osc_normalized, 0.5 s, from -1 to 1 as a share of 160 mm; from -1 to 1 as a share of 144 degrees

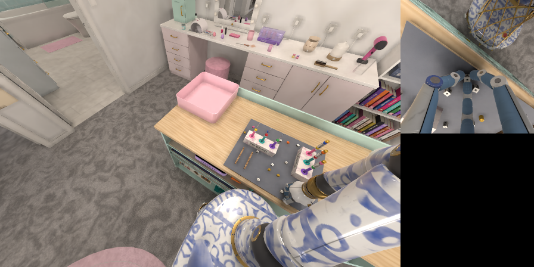R 314 -99 26, 0 -1 -100, -11 99 -1, 12, tips 0 -14 147, 12 7 147, -12 7 147. Base. Camera -1 190 716, 47 31 -83, 55 -83 0

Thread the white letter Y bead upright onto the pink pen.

[0.025, 0.032, 0.065, 0.000, 0.000, -0.003, 1.00, 0.000, 0.027, -0.015, -0.034, -0.020, -0.018, 0.035, -0.021, -0.021, 0.000, 0.000, 0.000]
